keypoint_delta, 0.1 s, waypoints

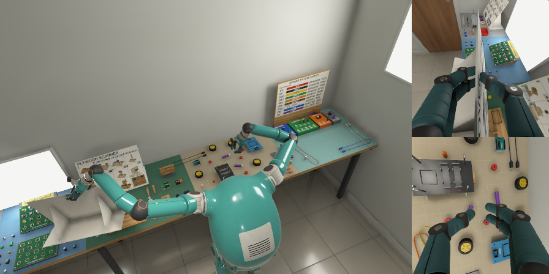R 93 1309 1342, -36 92 13, -29 -25 92, 18, tips 0 -18 145, 12 17 147, -12 17 147. L -809 1089 846, -78 62 -11, -15 -2 99, 0, tips 0 5 145, 12 -10 146, -12 -7 145. Base. Camera 2305, -6 66 75, 100 8 0

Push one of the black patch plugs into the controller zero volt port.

R501500501497498504499500495t500500500i500499500m500500500 L501499500500501500500501500t500474483i500521489m500527483 B500545500
